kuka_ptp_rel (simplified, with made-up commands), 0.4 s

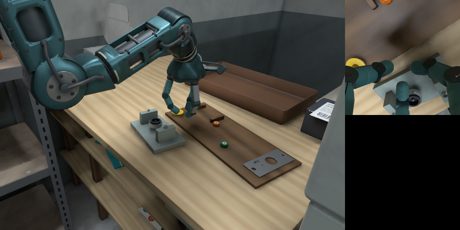R joints 5 3 108 14 -74 160, 458 -4 72, 0 0 -100, -96 -28 0, 27, tips 0 -23 152, 19 11 151, -18 11 151. Torso joints 826. Base. Camera -3 -459 407, 59 65 -48, 75 -67 2

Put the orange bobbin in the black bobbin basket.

PTP_REL {A1 2.69, A2 9.64, A3 -16.00, A4 -4.18, A5 7.35, A6 5.31}
GRIP(30.0)
SET_thumb({thumb_x 0.0, thumb_y -1.1, thumb_z 1.2})
SET_index({index_x 1.5, index_y 1.1, index_z 1.4})
SET_middle({middle_x -2.0, middle_y 1.3, middle_z 1.2})
